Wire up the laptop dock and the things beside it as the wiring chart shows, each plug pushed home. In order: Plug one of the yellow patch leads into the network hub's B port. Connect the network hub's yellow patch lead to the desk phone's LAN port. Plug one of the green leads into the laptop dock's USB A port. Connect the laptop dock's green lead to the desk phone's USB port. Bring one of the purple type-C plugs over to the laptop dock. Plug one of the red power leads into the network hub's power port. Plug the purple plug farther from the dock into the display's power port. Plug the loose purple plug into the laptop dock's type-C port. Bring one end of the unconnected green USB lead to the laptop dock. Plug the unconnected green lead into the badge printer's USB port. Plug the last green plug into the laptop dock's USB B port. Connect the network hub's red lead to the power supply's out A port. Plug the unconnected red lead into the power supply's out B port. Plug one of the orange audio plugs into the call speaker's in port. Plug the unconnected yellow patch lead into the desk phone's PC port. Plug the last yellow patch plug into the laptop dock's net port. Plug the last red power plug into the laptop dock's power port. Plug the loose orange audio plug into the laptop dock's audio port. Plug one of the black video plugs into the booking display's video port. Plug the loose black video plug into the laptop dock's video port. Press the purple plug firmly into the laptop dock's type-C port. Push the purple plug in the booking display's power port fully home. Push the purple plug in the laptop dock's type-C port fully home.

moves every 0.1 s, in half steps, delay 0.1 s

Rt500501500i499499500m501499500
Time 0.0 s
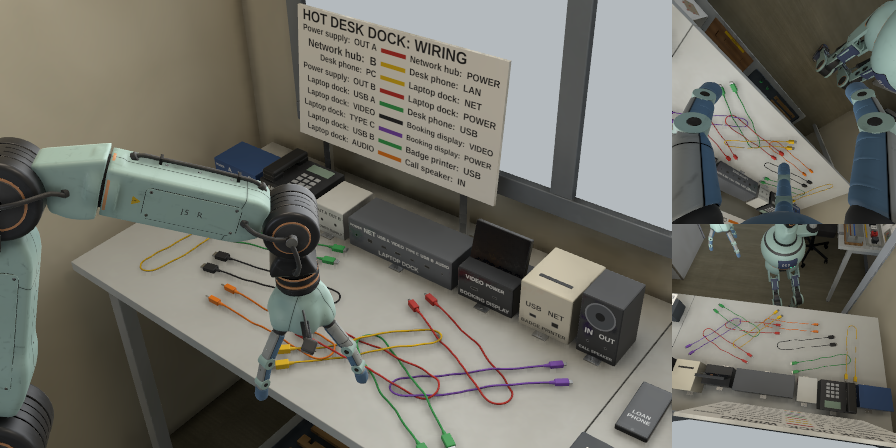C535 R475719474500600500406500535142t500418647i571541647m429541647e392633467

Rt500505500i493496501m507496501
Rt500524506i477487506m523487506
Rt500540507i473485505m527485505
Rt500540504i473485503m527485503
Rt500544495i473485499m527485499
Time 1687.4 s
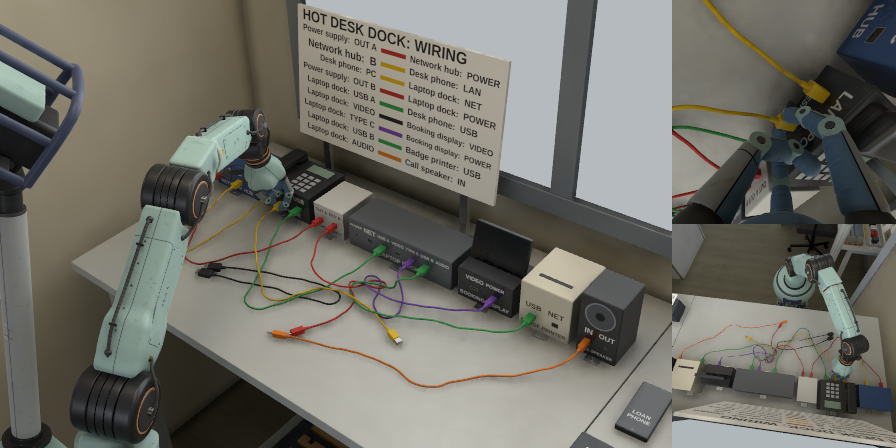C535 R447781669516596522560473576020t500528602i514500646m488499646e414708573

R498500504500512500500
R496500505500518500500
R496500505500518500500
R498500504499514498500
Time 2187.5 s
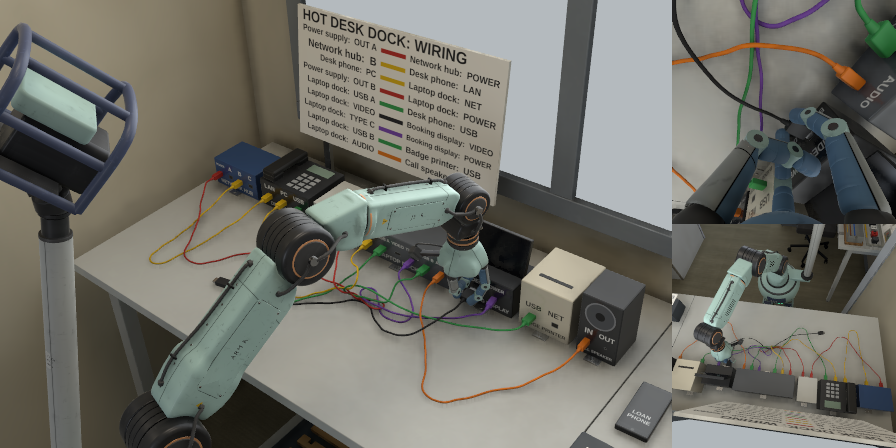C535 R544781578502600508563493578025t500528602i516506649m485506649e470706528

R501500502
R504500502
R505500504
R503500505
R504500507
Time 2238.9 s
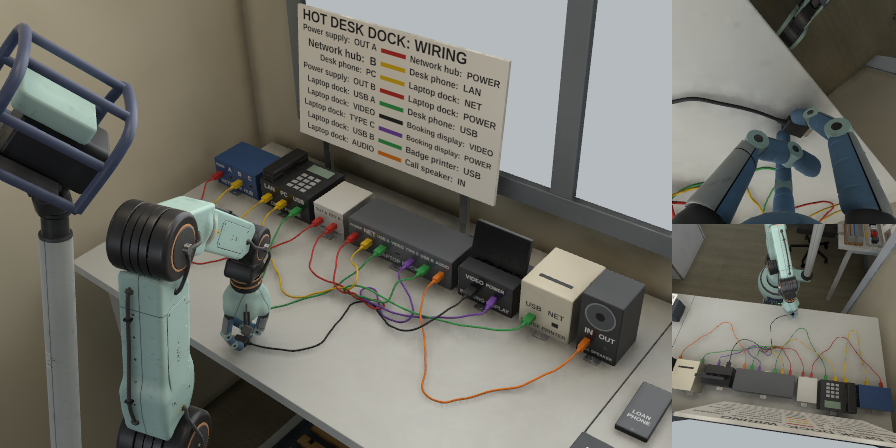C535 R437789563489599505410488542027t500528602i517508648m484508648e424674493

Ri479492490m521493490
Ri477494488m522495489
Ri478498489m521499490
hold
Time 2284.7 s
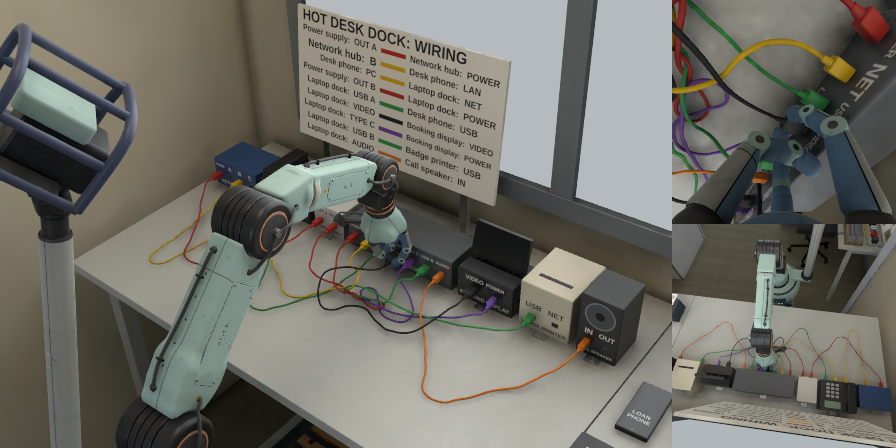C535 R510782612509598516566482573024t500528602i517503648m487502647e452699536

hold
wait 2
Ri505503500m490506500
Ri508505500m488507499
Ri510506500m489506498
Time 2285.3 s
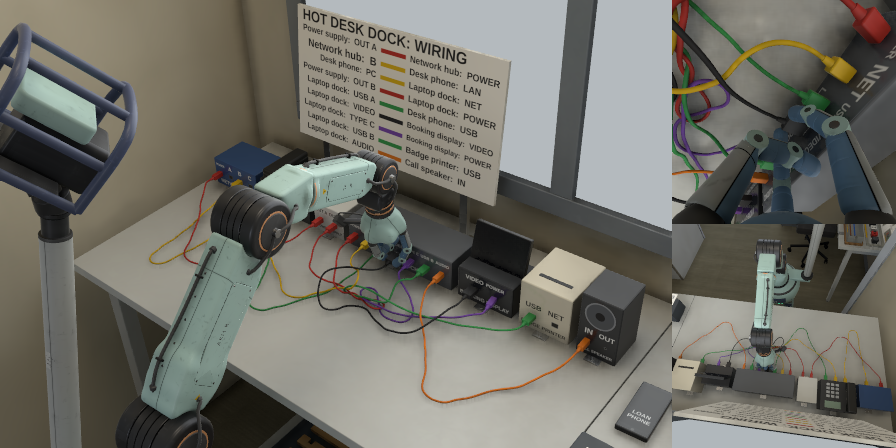C535 R509782612509598516566482573027t500528602i519504648m484505647e452699536

Ri507504500m488506500
Ri504501501m489504503
Ri501498503m494501505
Ri497495502m502495503
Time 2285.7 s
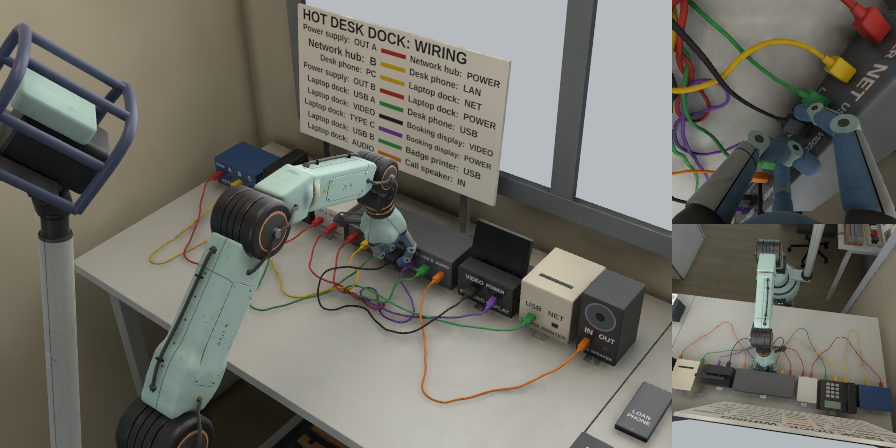C535 R509782612509598516566482573035t500528602i523508647m477509646e452699536

Ri495492502m508492502
Ri494492501m510491501
Ri497498499
Ri500504497m500501499
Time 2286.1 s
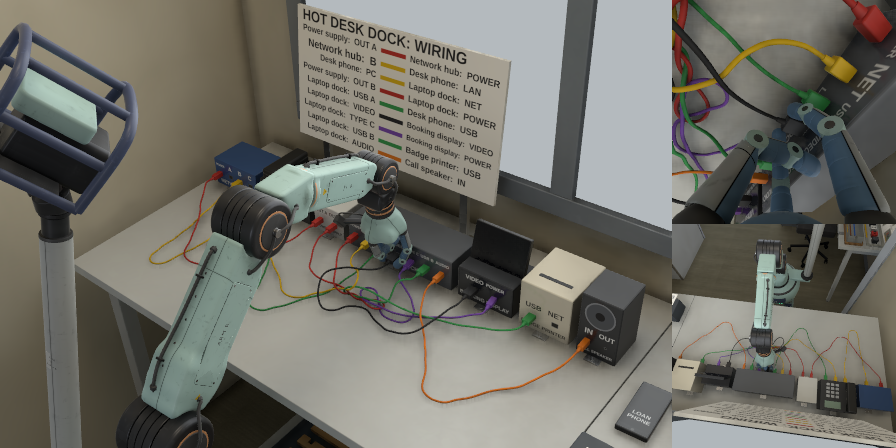C535 R510782612509598516566482573026t500528602i519501651m484501649e452699536

Ri507512499m494507499
Ri507514498m492511499
R499500498502500499500i504509498m492509498
R495500496504500495500i502502498m496503499
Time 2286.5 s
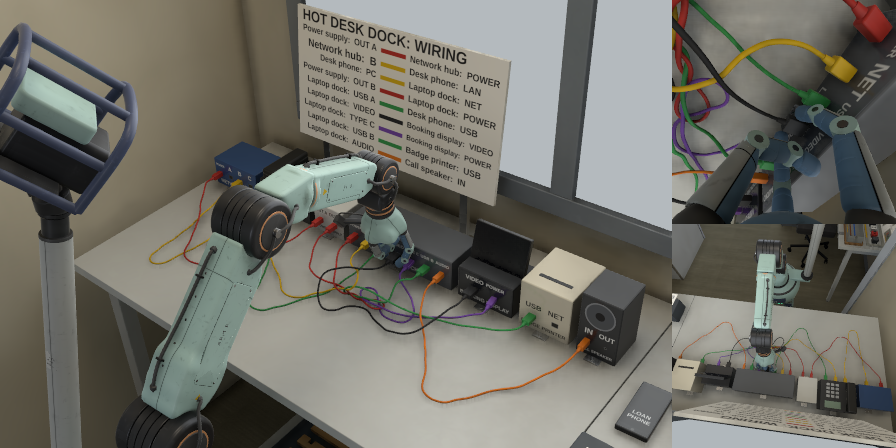C535 R510782612509598516566482573034t500528602i523512648m481508648e452699536

R493500492504498491500i499493500m497499500
R493502492505498488500i496487502m499496503
R493500495506498490500i494486501m501493503
R495500496503500494500i493488500m503494502
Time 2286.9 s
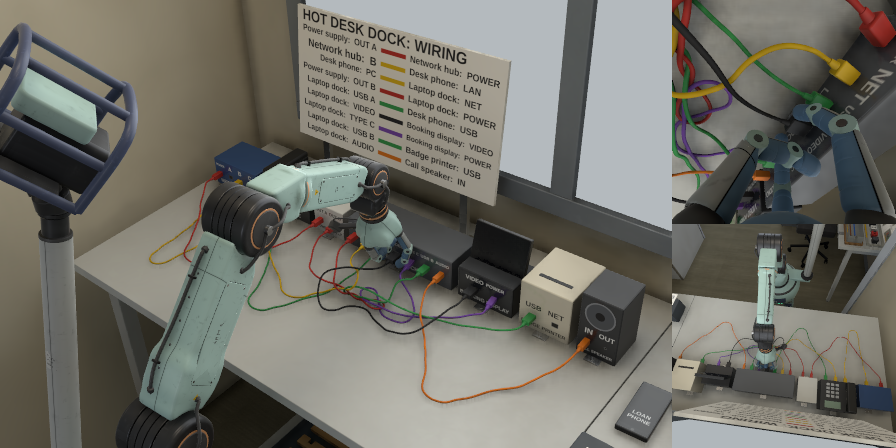C535 R508782611516597520563475573033t500528602i522505648m478508648e449695533

R499500498i497499500m504498499
Ri500508500m502504498
Ri502512499m500506498
Ri491503499m510500499
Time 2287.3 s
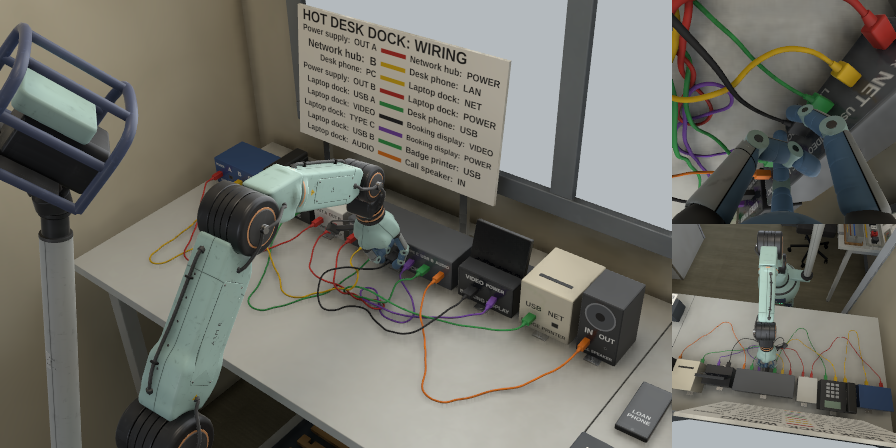C535 R508782611518596521563473573028t500528602i518503648m481506648e448694532

Ri483501497
Rm509497499
Rm514495496
Ri486501496m518494493
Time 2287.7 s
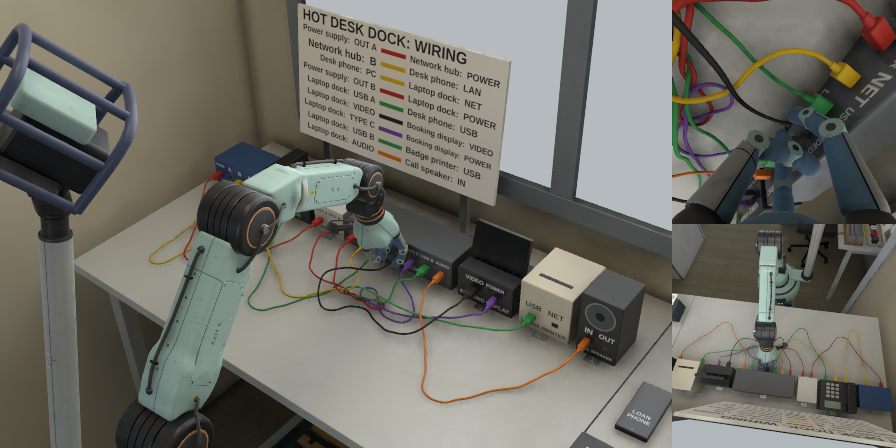C535 R508782611518596521563473573025t500528602i515505649m483507649e448694532

hold
Rm516496494
hold
Ri490501497m506503500
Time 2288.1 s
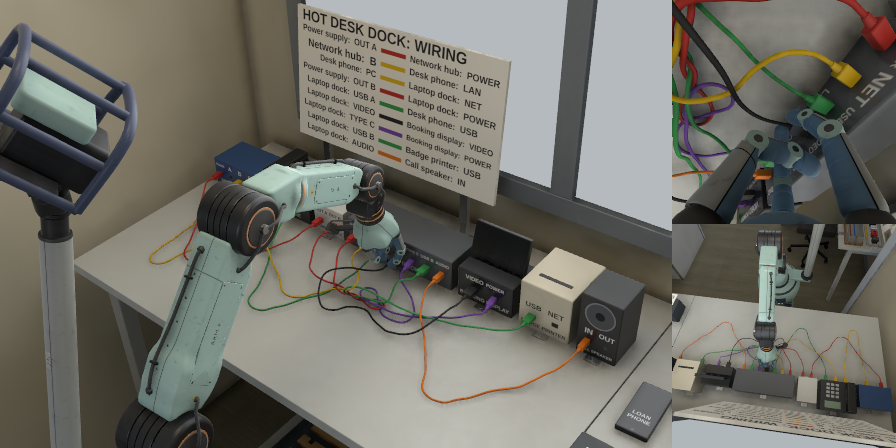C535 R508782610518596521563473573018t500528602i513505649m490502647e448694532

hold
hold
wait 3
R503504501
R503506501
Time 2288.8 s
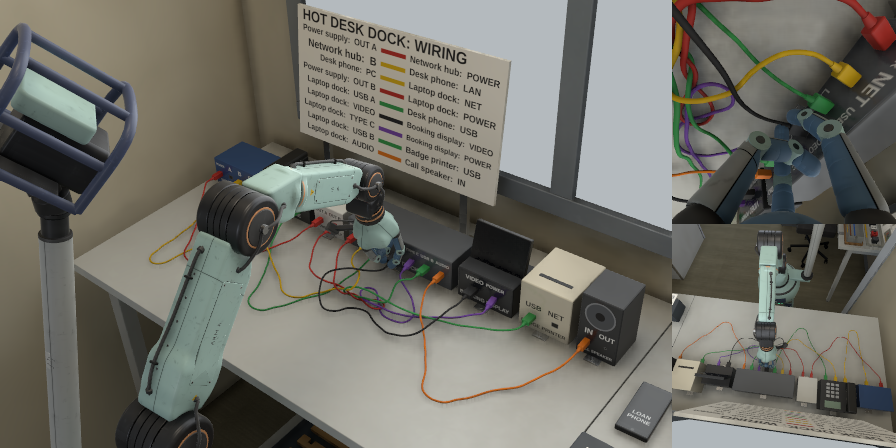C535 R508782610518596521563473573019t500528602i513505649m490502649e448694532

hold
R502502503
R506500506
R507500508
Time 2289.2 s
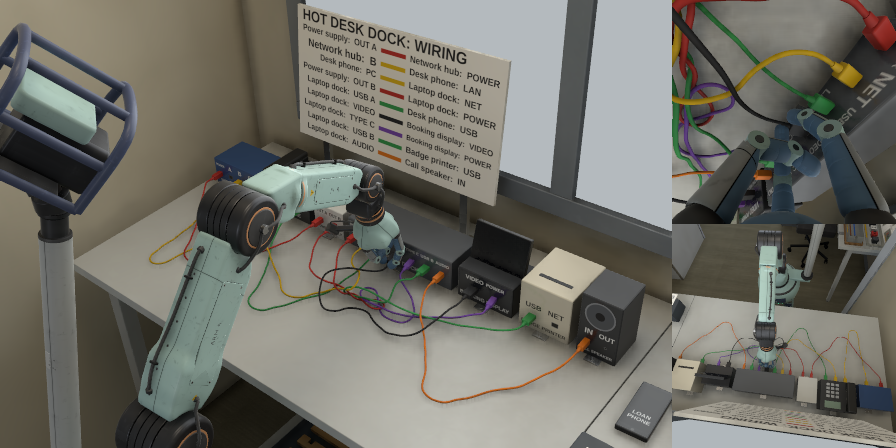C535 R508782610518596521563473573019t500528602i513505649m490502649e448694532

R508500509
R511500510
R512500512i491504498
R512500512i491506498m505508500
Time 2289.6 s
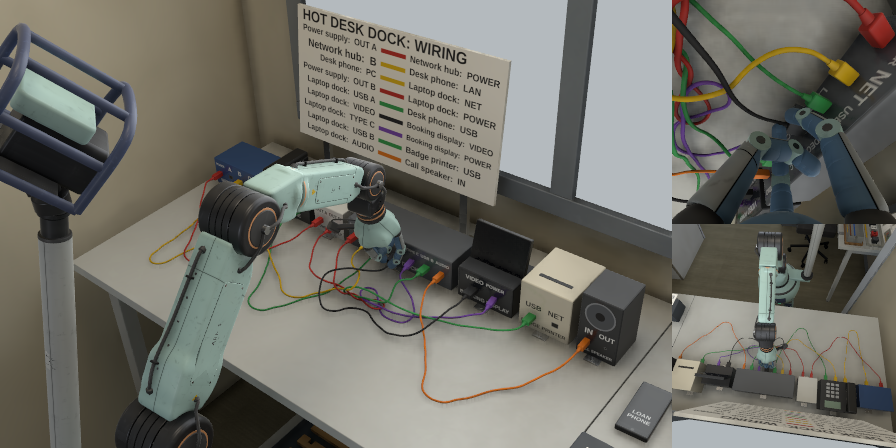C535 R509782611518596520563473573018t500528602i513502649m490498648e449695533

R513500514i492508499m505510501
R513502514m504512502
hold
R508502509
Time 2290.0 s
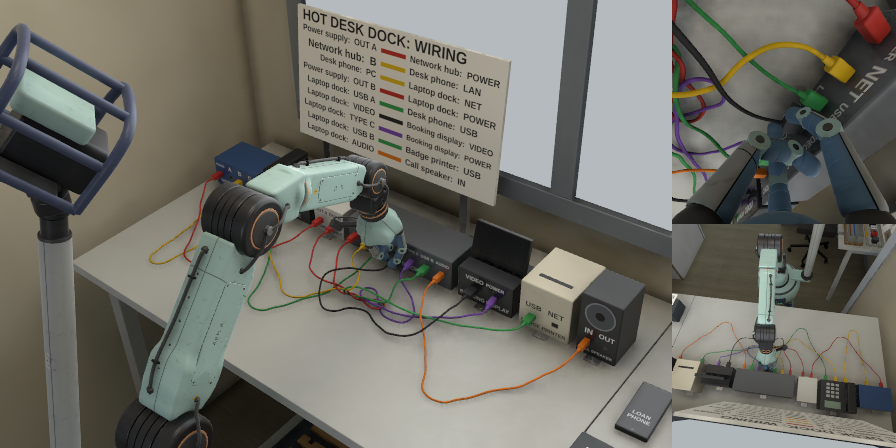C535 R510782612518596520563473573021t500528602i514502649m490492646e449696534

hold
hold
R500502500
R493504492
R491504489
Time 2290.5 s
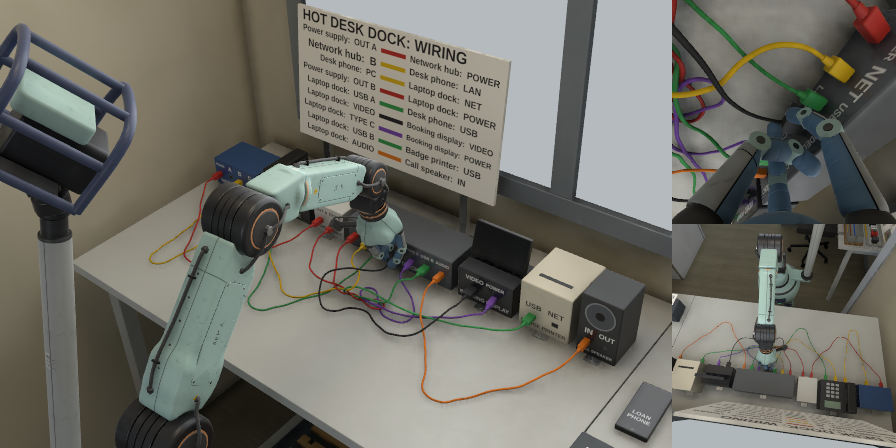C535 R509782612518596520563473573020t500528602i514504650m490494647e449695533

R491502489
R496502493i490497496m505506500
Ri489495495m507501498
Rm510497496
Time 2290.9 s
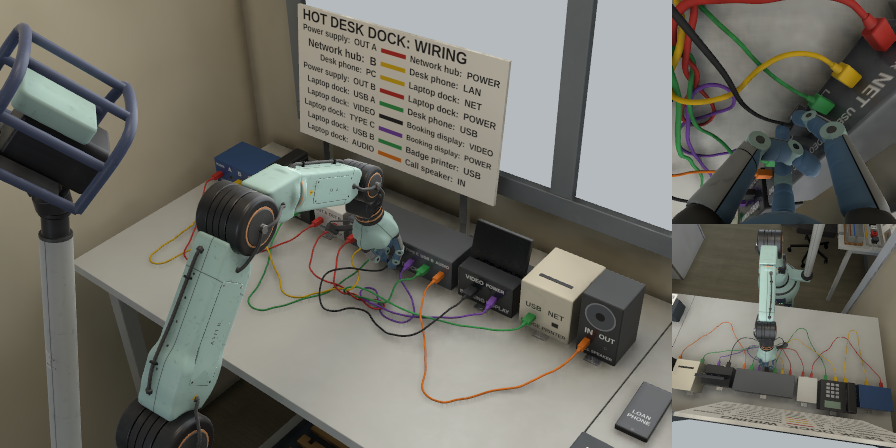C535 R508782610518596521563472573022t500528602i514511651m490504650e447693531

Rm513496495
Ri502501500m494504500
Ri503503501m489506500
Ri503503500
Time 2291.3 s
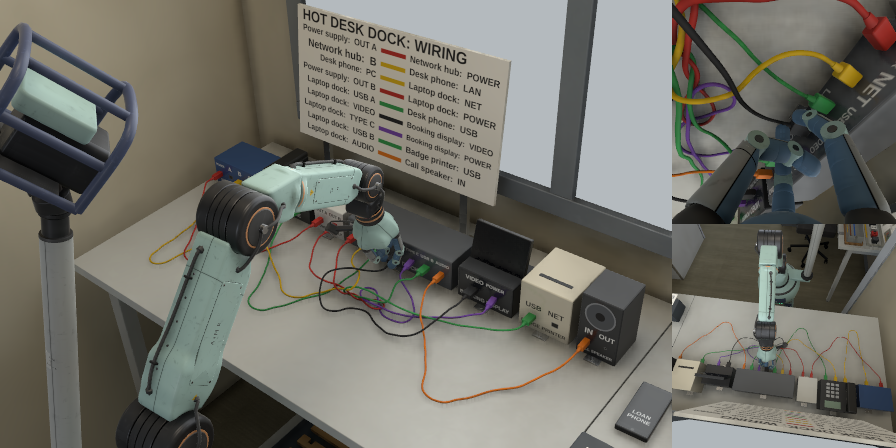C535 R508782610518596521563473573023t500528602i516512651m489504649e447693531

Ri502503500m489507499
Ri500500499m489508500
Ri499498499m497503501
Ri500498498m502500500
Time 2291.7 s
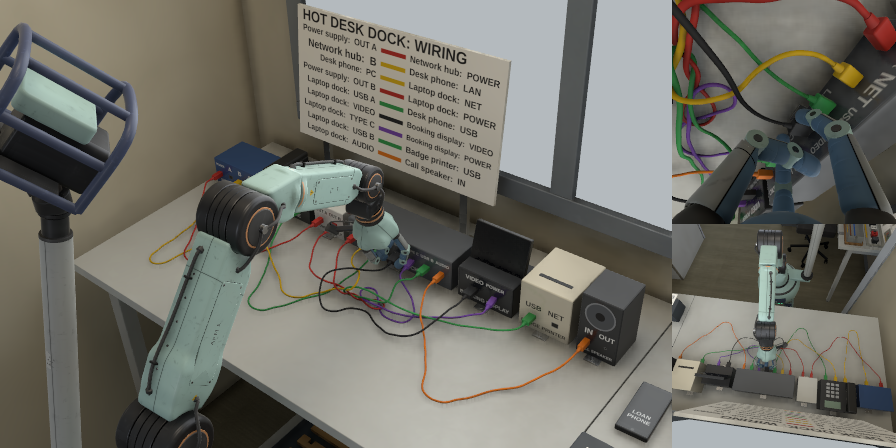C535 R508782610518596521563473573035t500528602i518514651m476512649e448693531

Ri501498498m507497499
Rm505498498
Ri501500499m502499499
Ri501500499
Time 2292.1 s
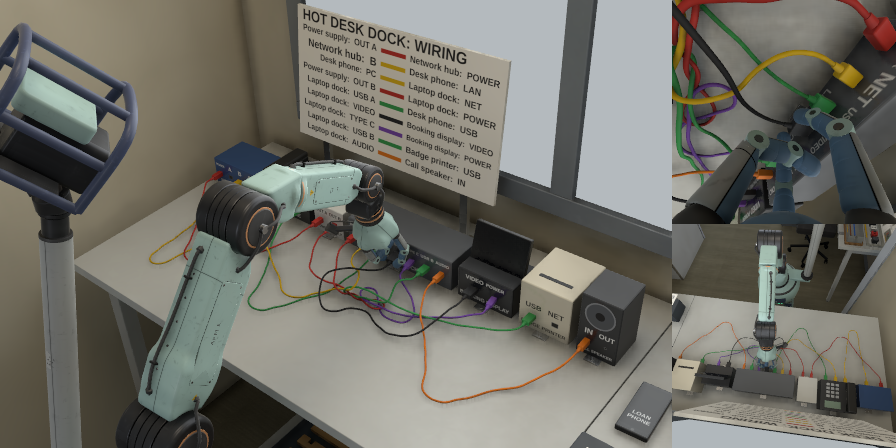C535 R508782610518596521563473573031t500528602i518511649m482510648e447693531

Rm499501500
hold
R499498498
R494486494i501500499m499501499
R487470486
R475452468
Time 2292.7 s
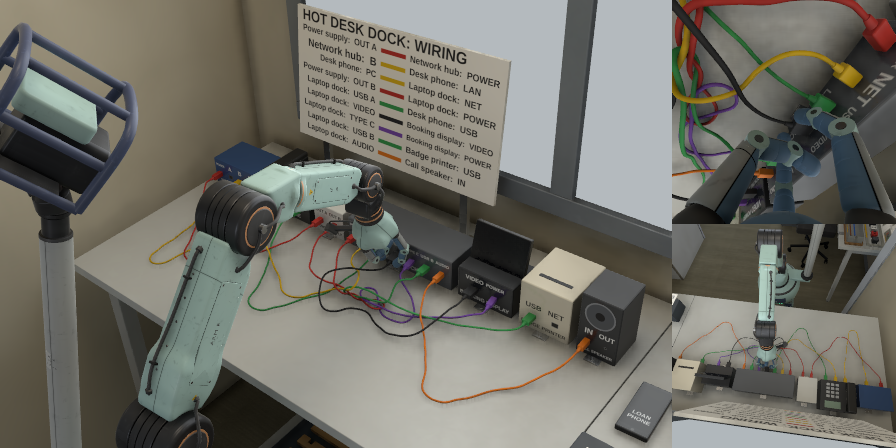C535 R507781609518596521563473573032t500528602i519511647m481511648e447692530

R462440450
R451434440
R447436436
R445438433
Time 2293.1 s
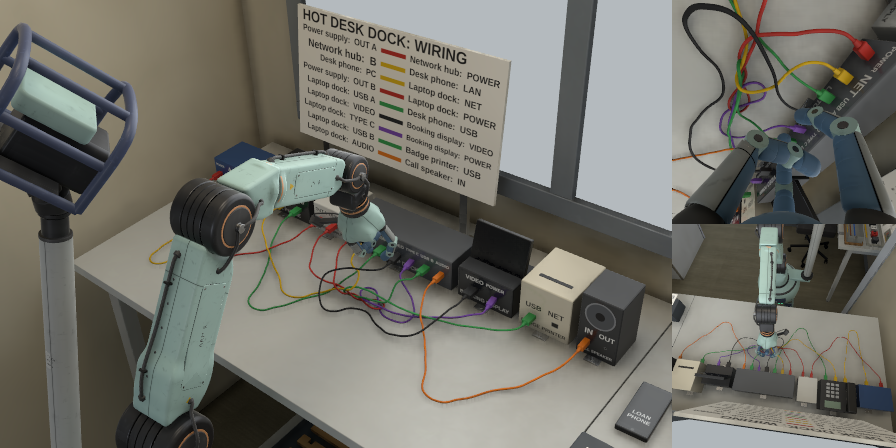C535 R499769600518596521563472573033t500528602i519511647m480511647e439684519

R445440433
R449446437
R458454448
R472468463
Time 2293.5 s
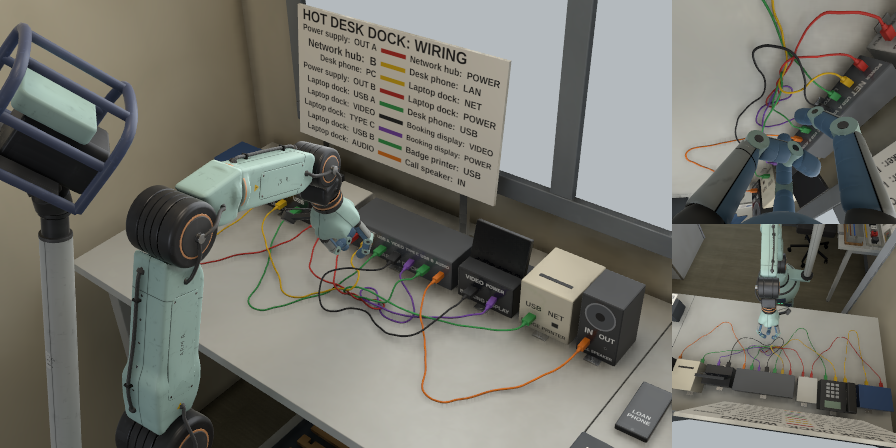C535 R487756585519596521563472573033t500528602i519511647m480511647e427676503

R482482478
R492494491
hold
hold
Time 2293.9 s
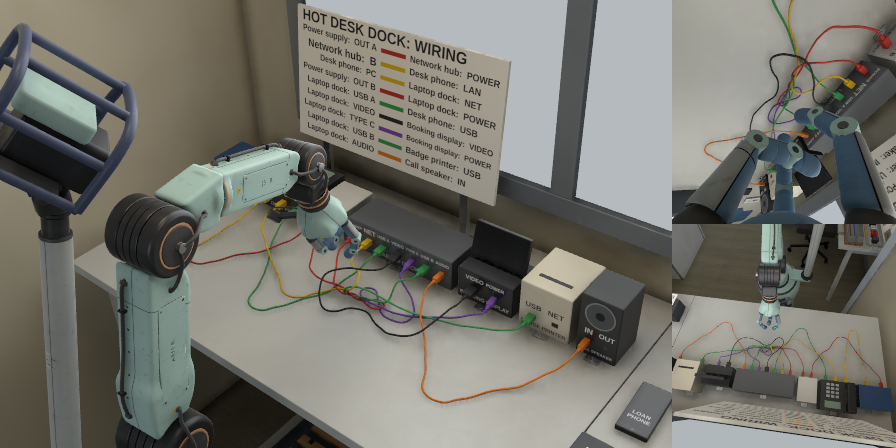C535 R483751580518596521563472573033t500528602i519511647m480511647e423675497

hold
R511508515
R521516527
R529524538
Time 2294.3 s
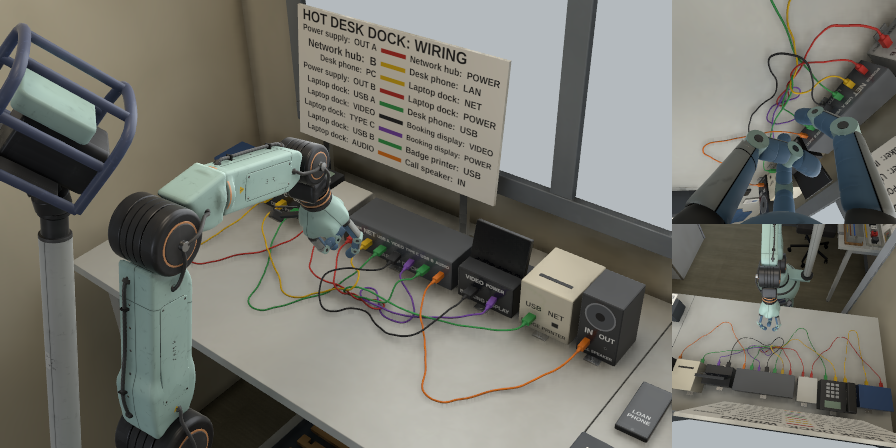C535 R484752582518596521563473573033t500528602i519511647m480511647e424675498

R532528544
R537532548
R539532551
R541534555
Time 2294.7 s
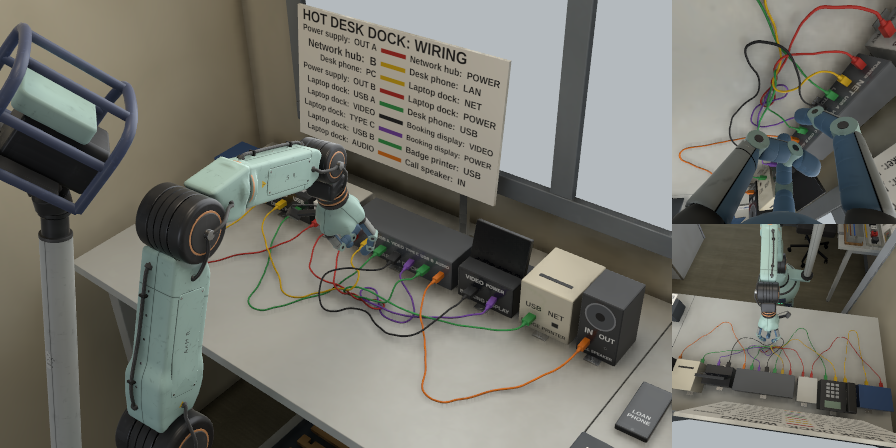C535 R492758592518596520563473573033t500528602i519511647m480511647e431678508

R542536556
R539540551
R536544546
R532548539
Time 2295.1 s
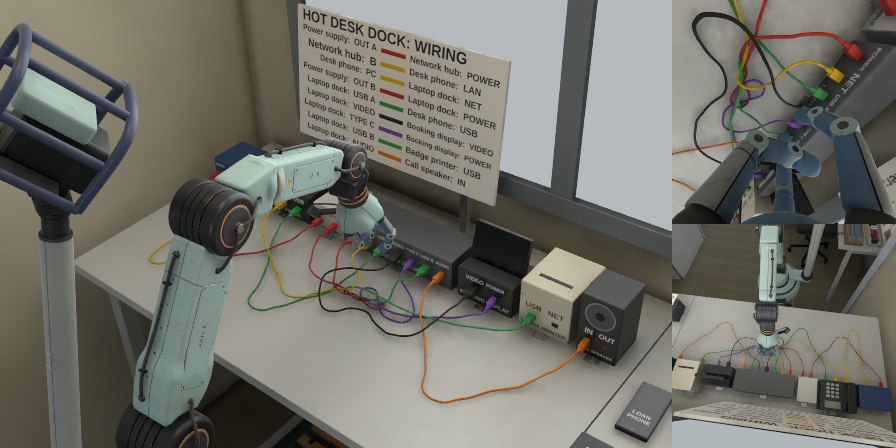C535 R501767603518596520563473573033t500528602i519511647m480511647e440685521

R525548532
R518544522
R510538513502498499500
R505524504
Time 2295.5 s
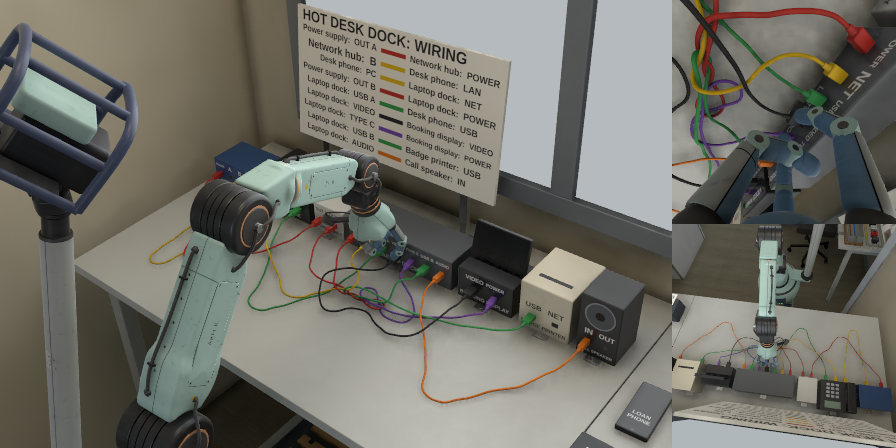C535 R506777609518596520563473573033t500528602i519511647m480511647e446691529

hold
R500500500
hold
hold
hold
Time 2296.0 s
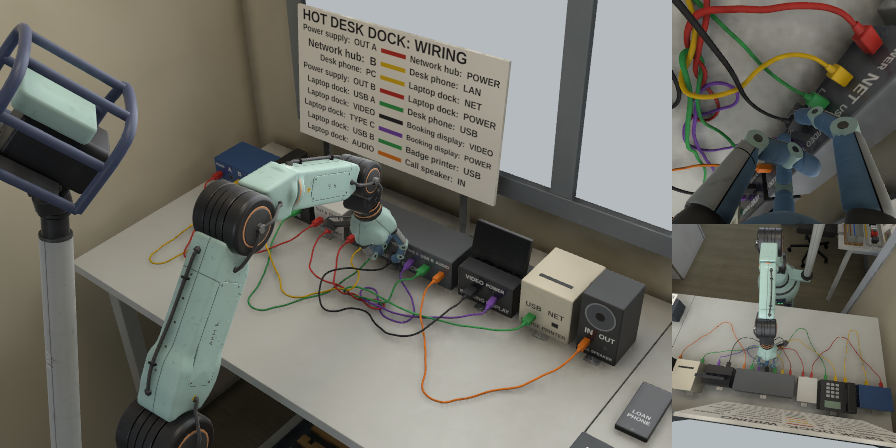C535 R507779610518596521562472573033t500528602i519511647m480511647e446692530

R499506498
R499510498500502500500
R500510500
R500510500
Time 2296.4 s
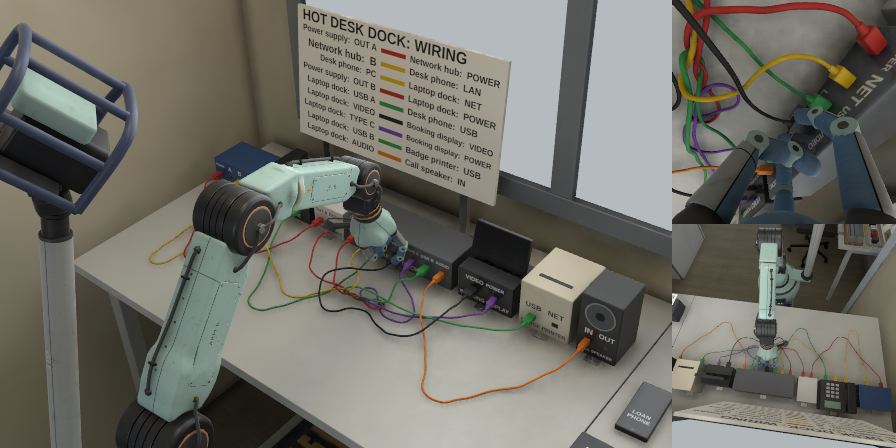C535 R506780610518596521563473573033t500528602i519511647m480511647e447692530

R500512500
R500510500
R500508500
hold
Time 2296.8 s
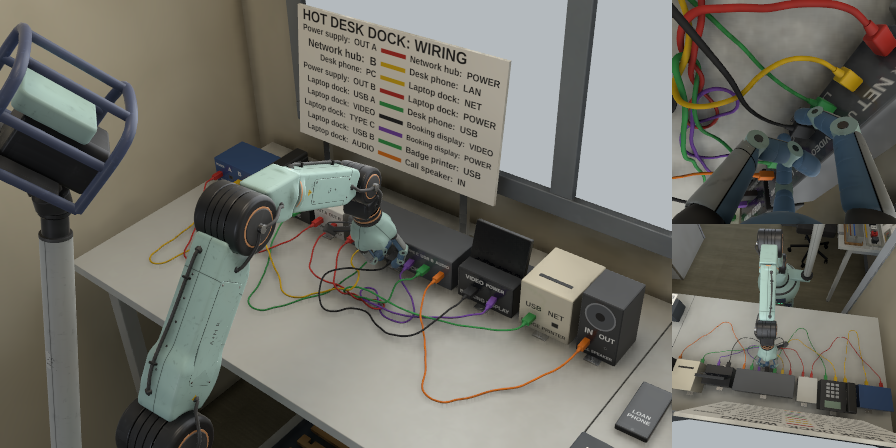C535 R506782610518596521563472573033t500528602i519511647m480511647e447693531

hold
hold
Ri488493500m511493500
hold
hold
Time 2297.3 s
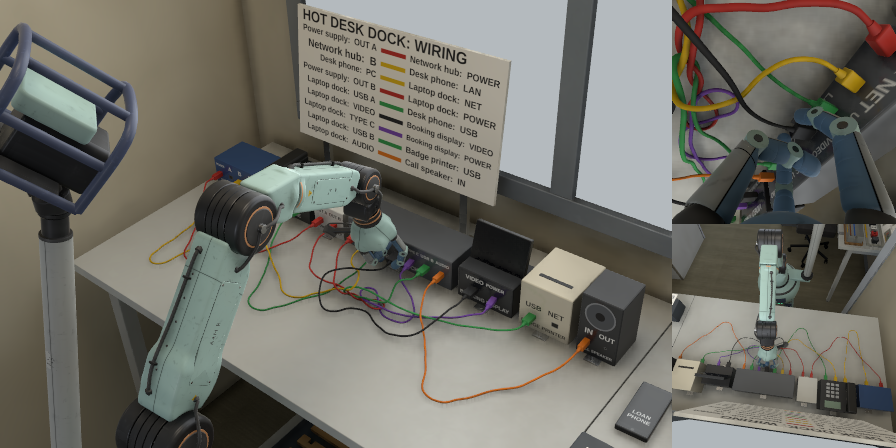C535 R506783610518596521563472573030t500528602i517510647m482510647e447693531

Ri495497499
hold
hold
hold
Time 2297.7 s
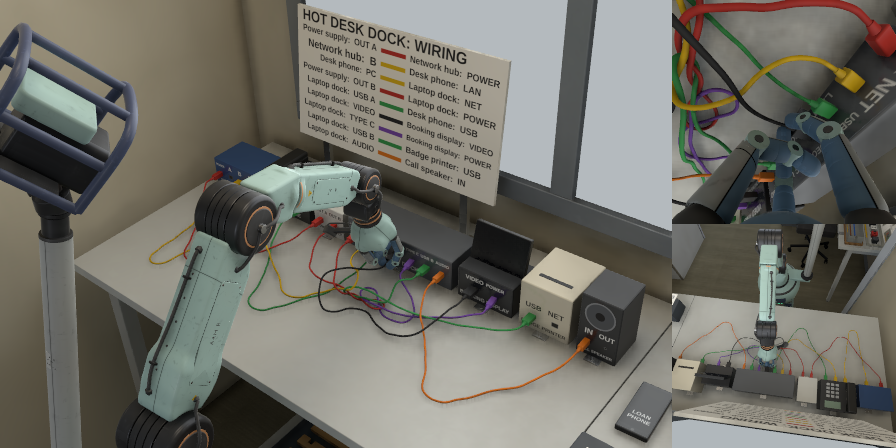C535 R506783610518596521563472573017t500528602i508505647m490505647e447693531

hold
hold
R502498503
R506498506
R506498506
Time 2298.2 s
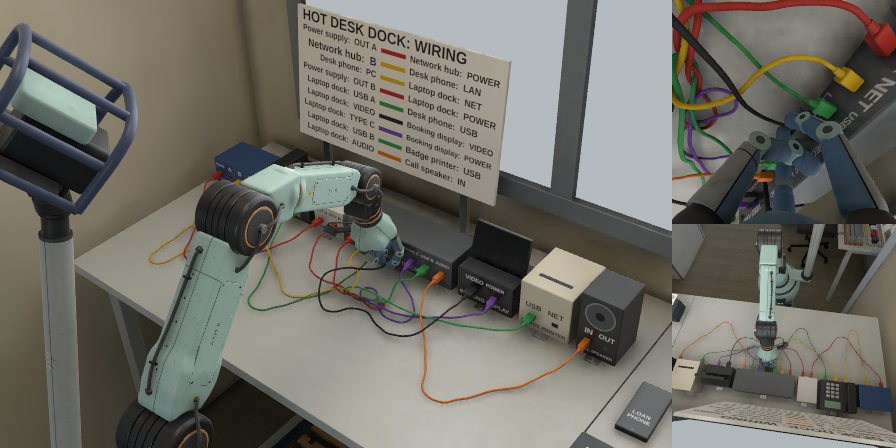C535 R507783610518596521563473573016t500528602i508504647m490504647e447693531

R506498506
Ri497502500m503503500
Ri496504500m504506500
Ri495507500m505509499
